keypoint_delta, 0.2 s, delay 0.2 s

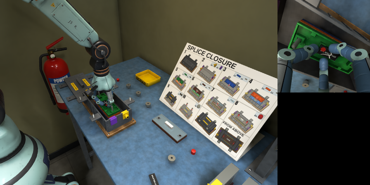R -153 508 610, 0 100 0, -58 0 81, 24, tips 0 -20 147, 17 9 147, -17 10 147. Base. Camera 581, -1 60 80, 100 2 0

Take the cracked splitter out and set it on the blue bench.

R500500500488500517512500483t500500500i492495498m507496498 B500500500
